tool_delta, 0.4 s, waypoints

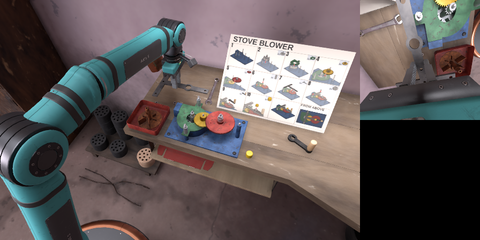R -63 659 730, 0 100 0, -38 0 -93, 21. Camera 1583, -6 77 63, 100 7 0

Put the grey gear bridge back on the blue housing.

R635579478500501500479
